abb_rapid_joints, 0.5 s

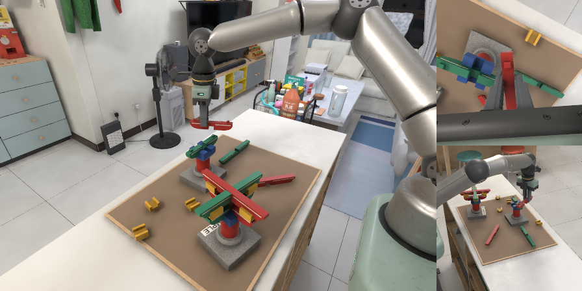R joints -142 -52 -115 83 -48 75 2, 625 -5 951, 0 0 -100, 48 -88 0, 15. Torso joints 476. Camera 207 535 1283, 48 -70 -53, -82 -57 1
MoveAbsJ [-142.5,-52.3,-115.5,83.4,-48.0,74.6,2.4], vmax, fine, tool0;
g_MoveTo 15.1;
Set_torso [476.3];

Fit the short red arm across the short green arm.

MoveAbsJ [-146.5,-48.1,-117.5,83.7,-43.4,74.6,24.1], vmax, fine, tool0;
g_MoveTo 0.0;
